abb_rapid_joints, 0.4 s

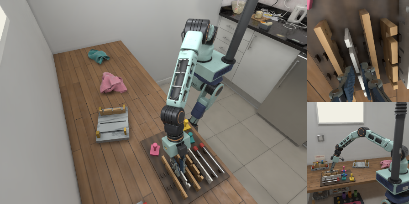R joints -27 62 6 65 18 41 -64, 592 426 60, 5 37 -93, -99 16 1, 16. Torso joints 403. Camera 855 566 765, -42 -55 -72, -80 60 2
MoveAbsJ [-27.1,61.7,6.5,64.8,17.7,41.4,-63.6], vmax, fine, tool0;
g_MoveTo 16.2;
Set_torso [402.7];

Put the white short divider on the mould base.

MoveAbsJ [-27.1,61.6,6.5,64.9,17.7,41.3,-63.6], vmax, fine, tool0;
g_MoveTo 0.2;
